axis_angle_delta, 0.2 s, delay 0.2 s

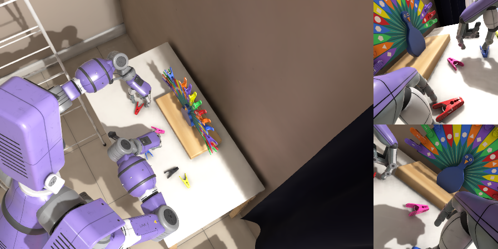R 451 -10 33, 11 -3 -99, 97 -23 11, 28, tips 15 17 125, 15 76 125, 6 44 74, -10 40 66. L 554 165 15, -24 -10 -97, -39 92 0, 28, tips 15 -17 125, 15 -77 125, 6 -44 74, -10 -40 66. Base. Camera 163 -423 1462, 29 24 -93, 68 -73 3

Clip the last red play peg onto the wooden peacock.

right position: 0.7 2.2 -0.4; rotation: -0.52 -0.83 -0.20 0.3; gripper: 2.9; thumb: 0.3 -0.1 0.0; index: 0.0 0.1 0.0; middle: 0.0 0.0 0.0; ring: 0.0 0.0 -0.1
left position: 0.0 0.0 -0.2; rotation: -0.98 0.16 0.06 0.1; gripper: 2.8; thumb: -0.1 0.0 0.0; index: 0.0 0.0 0.0; middle: 0.0 0.0 0.0; ring: 0.0 0.0 0.0
base: 0.0 0.0 0.0
